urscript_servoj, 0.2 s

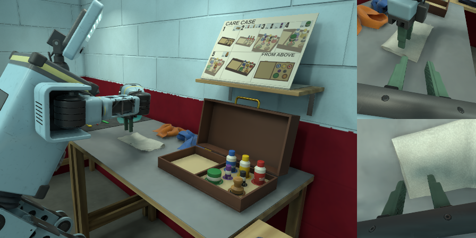R joints 117 -9 -88 64 -95 92 74, 513 113 51, 0 -2 -100, -2 -100 2, 38. L joints 115 84 -99 117 -26 42 -87, 445 249 115, 20 -90 -38, -98 -21 -2, 31. Torso joints 349. Base. Camera -225 -1090 477, 66 71 -25, 74 -68 3
servoj([2.0404, -0.1651, -1.5342, 1.1176, -1.6627, 1.6056, 1.2963]) # right
rq_move(166) # right
servoj([1.9987, 1.4575, -1.7269, 2.0354, -0.4515, 0.7342, -1.5149]) # left
rq_move(183) # left
set_torso([0.349])
set_base([0.000, 0.000, 0.0000])

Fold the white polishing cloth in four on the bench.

servoj([2.0124, -0.2031, -1.5605, 1.0649, -1.6835, 1.5814, 1.2842]) # right
